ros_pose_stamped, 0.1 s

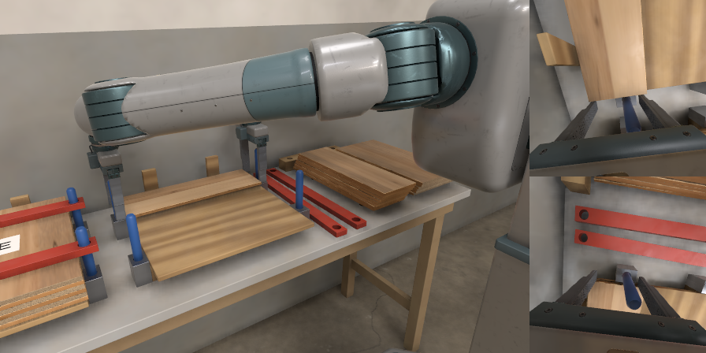R 657 171 75, 0 -2 -100, -100 0 0, 96. L 655 595 75, 0 2 -100, -100 -1 0, 97. Base. Camera -303 685 524, 80 -46 -39, -51 -86 -2
right_pose: {position: {x: 0.6569, y: 0.1711, z: 0.0750}, orientation: {x: 0.709, y: -0.706, z: 0.008, w: 0.010}}
right_gripper: {position: 0.0959}
left_pose: {position: {x: 0.6546, y: 0.5948, z: 0.0747}, orientation: {x: -0.709, y: 0.705, z: 0.008, w: 0.006}}
left_gripper: {position: 0.0966}
base: {forward: 0.0000, left: 0.0000, turn_left: 0.000}

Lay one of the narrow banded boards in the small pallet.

right_pose: {position: {x: 0.6595, y: 0.1780, z: 0.0708}, orientation: {x: 0.706, y: -0.708, z: 0.001, w: 0.002}}
right_gripper: {position: 0.0955}
left_pose: {position: {x: 0.6602, y: 0.5869, z: 0.0697}, orientation: {x: -0.706, y: 0.708, z: 0.000, w: 0.001}}
left_gripper: {position: 0.0964}
base: {forward: 0.0000, left: -0.0001, turn_left: 0.000}
